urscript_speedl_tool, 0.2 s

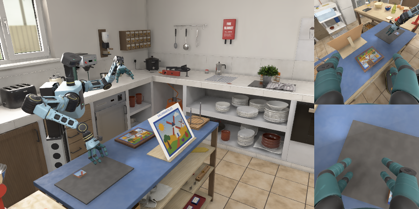R -364 770 1252, 46 87 -15, -30 -1 -95, 67, tips 19 -41 131, 19 41 131, -19 41 131, -19 -42 131. L -275 412 1885, 30 57 -76, -95 13 -27, 112, tips 19 66 131, 19 -66 131, -19 -66 131, -19 66 131. Base. Camera 848, -1 32 95, 100 2 0

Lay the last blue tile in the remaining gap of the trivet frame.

speedl(in_tool([-0.135, 0.195, -0.020, -0.23, -0.09, 0.49]), a=5) # right
rq_move(104) # right
set_thumb([0.000, 0.000, 0.000]) # right
set_index([0.000, 0.000, 0.000]) # right
set_middle([0.000, 0.000, 0.000]) # right
set_ring([0.000, 0.000, 0.000]) # right
speedl(in_tool([0.000, 0.000, 0.000, 0.00, 0.00, 0.00]), a=5) # left
rq_move(0) # left
set_thumb([0.000, 0.000, 0.000]) # left
set_index([0.000, 0.000, 0.000]) # left
set_middle([0.000, 0.000, 0.000]) # left
set_ring([0.000, 0.000, 0.000]) # left
set_base([0.000, 0.000, 0.00])
